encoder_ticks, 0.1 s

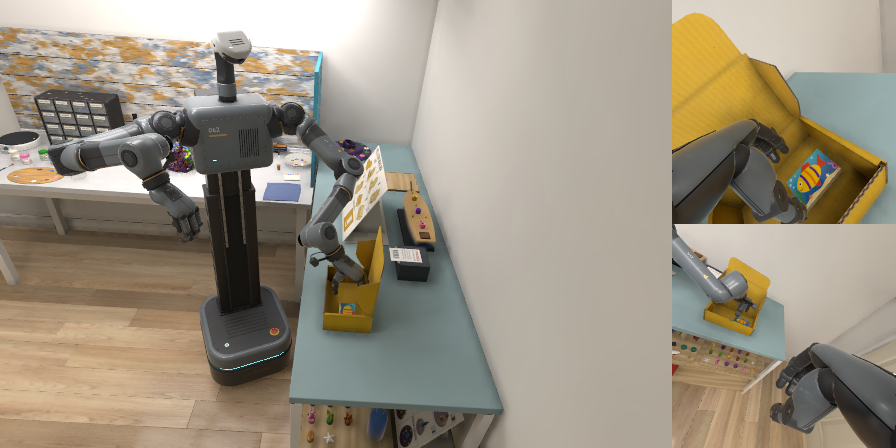R joints 44 78 -24 121 89 -76 10, 539 -220 1214, -7 -6 -100, 76 65 -9, 20, tips 17 28 124, 25 65 125, 6 65 124, -14 66 121. L joints 46 44 -64 88 24 -84 108, 649 231 937, 5 -2 -100, -64 -77 -2, 64, tips 16 -3 124, 27 -85 125, 6 -81 125, -15 -77 121. Torso joints 773. Base. Camera 1459 -238 1838, -74 37 -56, 40 91 7
2546,2933,1773,3424,3066,1186,2165,20,17,28,124,25,65,125,6,65,124,-14,66,121,2568,2552,1317,3049,2325,1095,3278,64,16,-3,124,27,-85,125,6,-81,125,-15,-77,121,773,0,0,2048

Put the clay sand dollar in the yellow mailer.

2545,2933,1772,3424,3065,1187,2165,20,17,28,124,26,65,125,6,65,124,-15,66,121,2593,2587,1346,3139,2365,1016,3275,71,16,-3,124,28,-90,125,6,-90,124,-16,-90,121,774,0,0,2048
